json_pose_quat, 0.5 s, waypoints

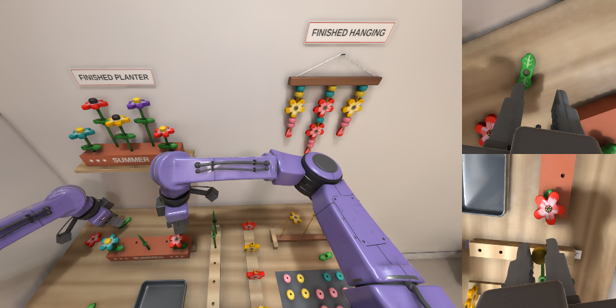R 390 74 211, -3 13 -99, 100 8 -2, 17. L 548 344 76, 24 -13 -96, -68 -73 -7, 32. Base. Camera 135 -19 642, 78 -18 -60, -22 -97 0
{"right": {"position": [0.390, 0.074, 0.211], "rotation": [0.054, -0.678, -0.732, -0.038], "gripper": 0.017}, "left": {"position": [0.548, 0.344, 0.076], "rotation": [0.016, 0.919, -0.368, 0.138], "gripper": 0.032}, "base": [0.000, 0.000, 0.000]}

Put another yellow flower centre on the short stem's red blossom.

{"right": {"position": [0.402, 0.117, 0.144], "rotation": [0.054, -0.681, -0.729, -0.048], "gripper": 0.000}, "left": {"position": [0.576, 0.350, 0.033], "rotation": [0.031, 0.923, -0.375, 0.082]}}
